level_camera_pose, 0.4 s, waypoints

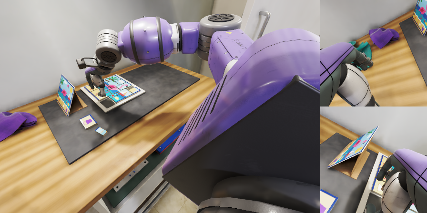R -251 305 446, -13 99 -9, -70 -3 71, 31, tips 16 15 107, 16 78 108, 7 43 74, -10 40 66. L -305 198 122, 0 100 0, 87 0 -49, 96, tips 15 12 123, 21 -106 124, 4 -106 125, -13 -107 122. Base. Head -61 40. Camera 404, 0 64 77, 100 0 0
R437576362487599491430497571031t500500500i500500500m500500500r500500500 L424549281500600500587500451096t500500500i500500500m500500500r500500500 B500500500 E500500

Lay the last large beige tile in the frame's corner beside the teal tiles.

R434575353495599485401497514030
